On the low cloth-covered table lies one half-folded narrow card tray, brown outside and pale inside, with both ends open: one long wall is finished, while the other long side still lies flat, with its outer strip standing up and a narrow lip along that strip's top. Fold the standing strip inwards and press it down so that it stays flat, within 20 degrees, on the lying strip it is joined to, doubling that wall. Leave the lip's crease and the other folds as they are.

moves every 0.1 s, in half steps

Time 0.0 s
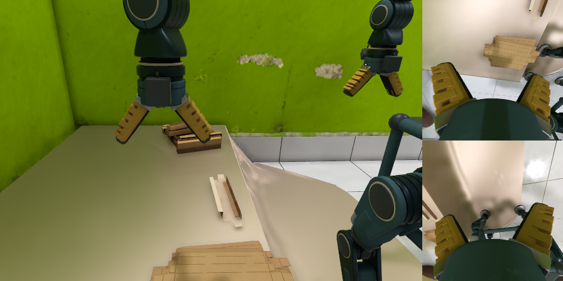C522 R609537426500600500600500508087e618407404 L483541348500600500600500507087e492408345

hold
R500506500 L500506500
R500520500e500520500 L500520500e500520500
R500536500e500536500 L500536500e500536500
R499546498e500544500 L500546500e500544500
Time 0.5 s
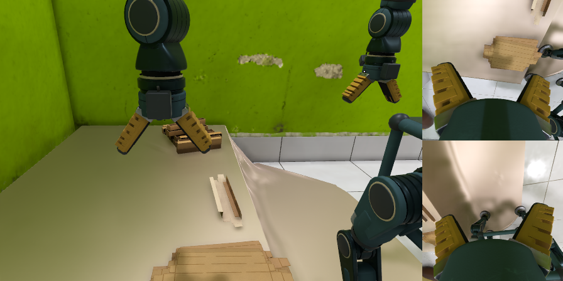C522 R609543426500600500600500508087e618412404 L483547347500600500600500507087e492413345

R500544500e500544500 L500544500e500544500
R500536500e500534500 L500534500e498534501
R500520500 L500520500
hold
hold
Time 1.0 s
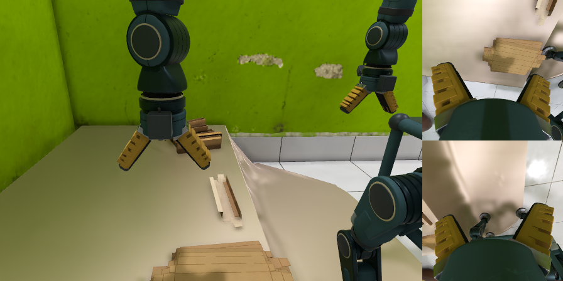C522 R608549426500600500600500508087e618419405 L483553347500600500600500507087e492420345

hold
hold
L503504505500500500476
L518524529499498503500
L537546553500498504500
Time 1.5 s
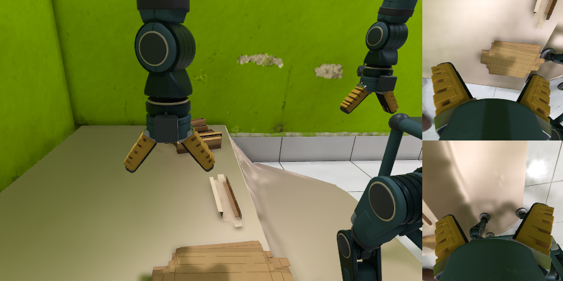C522 R609549426500600500600500508087e618419404 L485556352499600500600501508087e493422348

L544556565499498507500
R500500500 L545556567499496507500
L545554567499496507500
L544554565499496507500
L545556567499498507500
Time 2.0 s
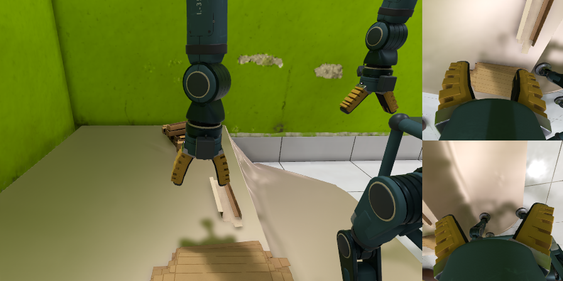C522 R609549426500600500600500508087e618419404 L497571369493600499599507511064e506437367

L545556567499498507500
L545556567499496507500
L544554565499496507500
L545556567501498506500
L543552562501498506500
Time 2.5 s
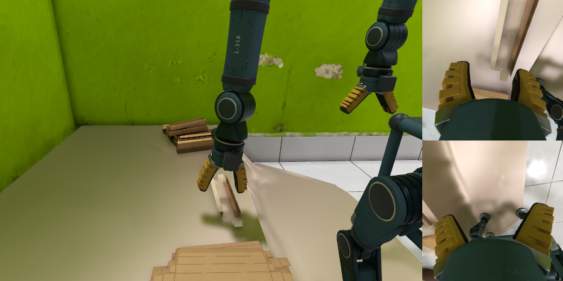C522 R608549426500600500600500508087e618419404 L509586387488599498598513514064e527453382

L527534538
L511512515
hold
hold
L498524501
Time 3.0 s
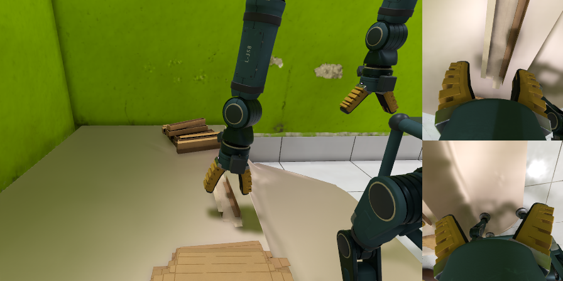C522 R609549426500600500600500508087e618419404 L511589390486599498598514514064e535458384

L499546503
L502546499
L500532500500500500492
L500518500
L503510501
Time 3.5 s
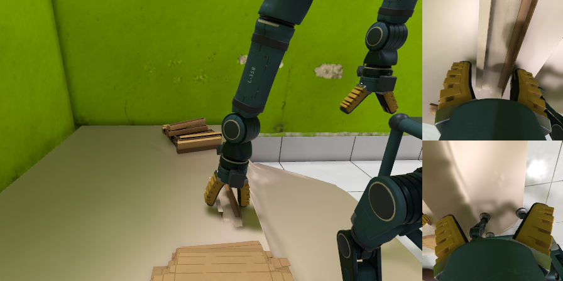C522 R608549426500600500600500508087e618419404 L511598391487599498598514514058e542470377

hold
L500502500
hold
L500500500500500500491
hold
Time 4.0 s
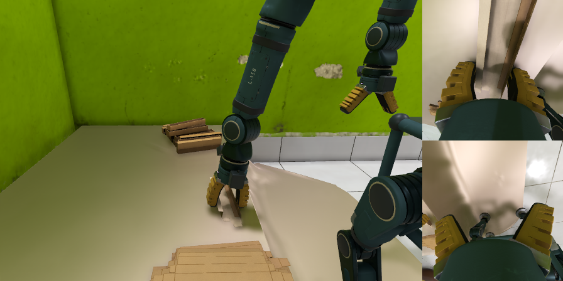C522 R608549426500600500600500508087e618419404 L512599390487599498598514514050e542471376

L500502500
hold
L502500499499500503490
L504498500499500507490
L506498499498500510492
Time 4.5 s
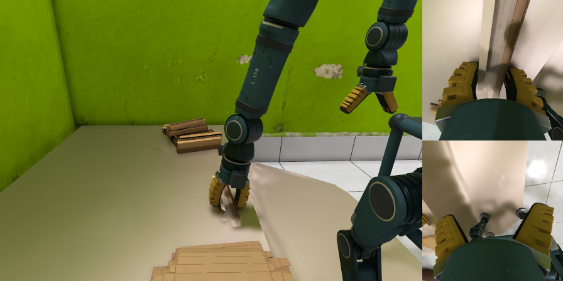C522 R609549426500600500600500508087e618419404 L512599390483599498598517514042e544471377

L506498499498500510494e516498515
L507500501499500507490
L506500504501500506490e506498508
L507502501500500504494e504500505
L507502501e501500502
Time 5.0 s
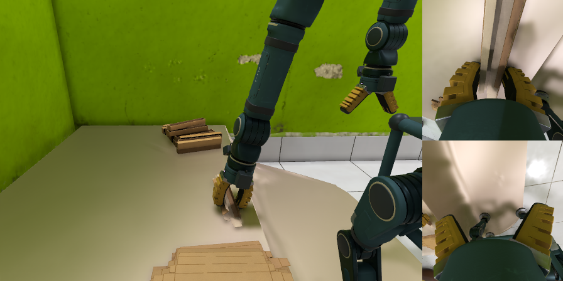C522 R609549426500600500600500508087e618419405 L514599391478597497596522514032e547471380

L505500502500500500493
L503500501
hold
hold
hold
L500500500500500500496
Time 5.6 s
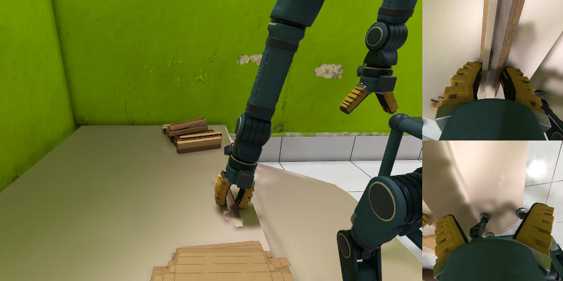C522 R608549426500600500600500508087e618419404 L514599391478597497596522514031e547470380

L500500500500500500509
hold
hold
L501504497500500491497
L501508497502500481500
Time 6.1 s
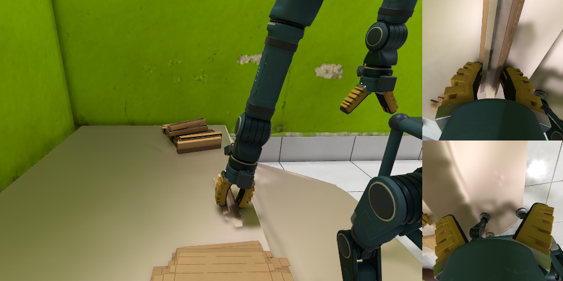C522 R608549426500600500600500508087e618419404 L515599391480598497597520514032e545470379

L498506501504500476500
L499504503504500476500
L499502503504500480500
L498504501503500483500
L499504498501500488500
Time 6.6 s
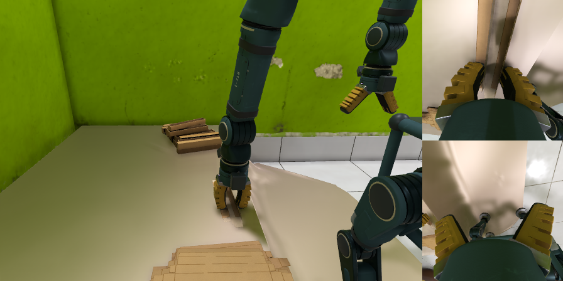C522 R608549426500600500600500508087e618419405 L515600391499600500599501515028e534473367

L499504498501500493500
L500502500502500495500
hold
hold
hold
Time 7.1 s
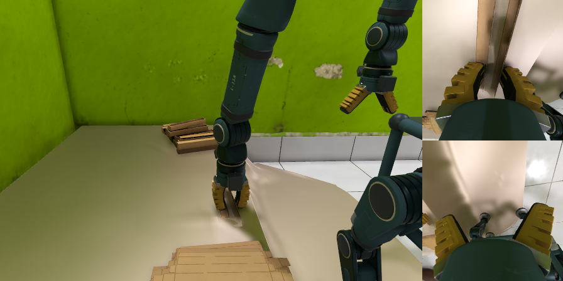C522 R608549426500600500600500508087e618419404 L514600391503600501599497515028e533474364

hold
hold
hold
hold
L501500497500500500503
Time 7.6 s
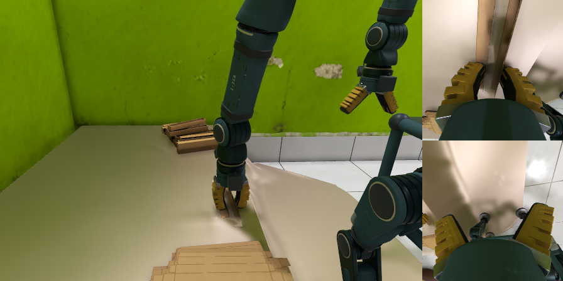C522 R609549426500600500600500508087e618419404 L514600391503600501599497515028e533474364

L501498497500500500506
L502498499
L502496499500500500504
L502496499
L500494500
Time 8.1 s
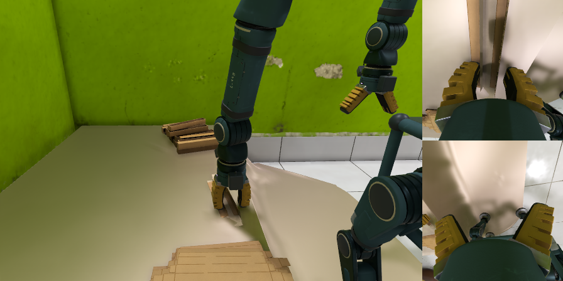C522 R608549426500600500600500508087e618419404 L514600391502600501599498514041e531472365

L500494500
L498490501500500500512
L501482502
L501470502500500500521
L498450501
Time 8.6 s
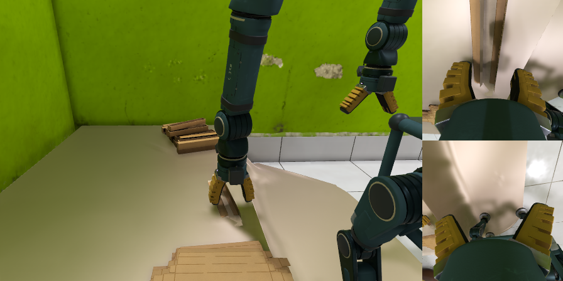C522 R608549426500600500600500508087e618419404 L514595391502600501599498514070e527466369

L500432500499500498517
L500422500
L500424500
L500452500
hold
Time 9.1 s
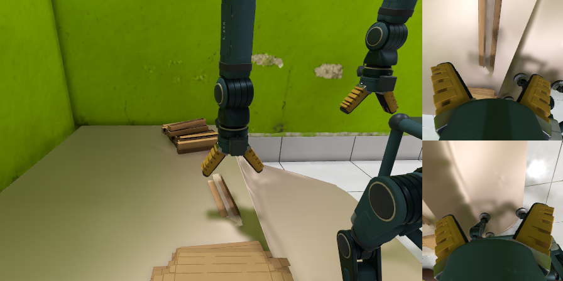C522 R609549426500600500600500508087e618419404 L514578391503600501599497514088e519446379

hold
hold
hold
hold
hold
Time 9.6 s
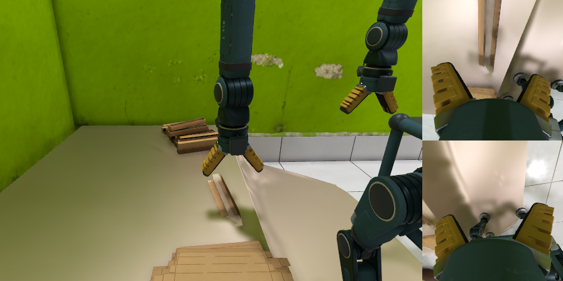C522 R608549426500600500600500508087e618419404 L514578391503600501599497514088e519446379

hold
hold
hold
hold
hold
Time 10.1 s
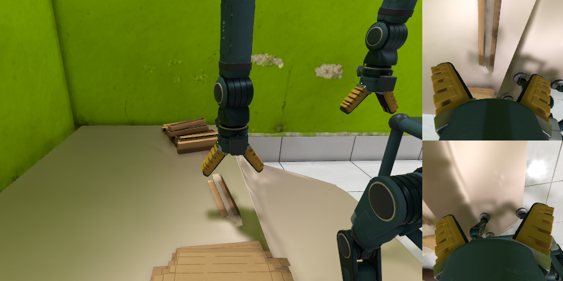C522 R608549426500600500600500508087e618419404 L514578391503600501599497514088e519446379

hold
hold
hold
hold
hold
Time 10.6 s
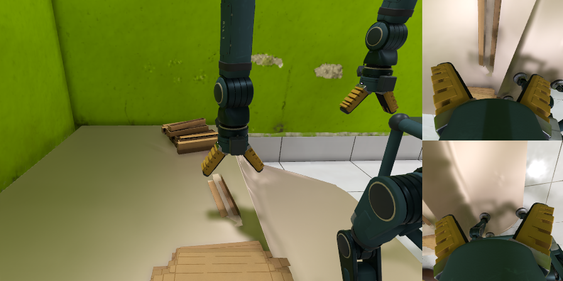C522 R608549426500600500600500508087e618419404 L514578391503600501599497514088e519446379

done
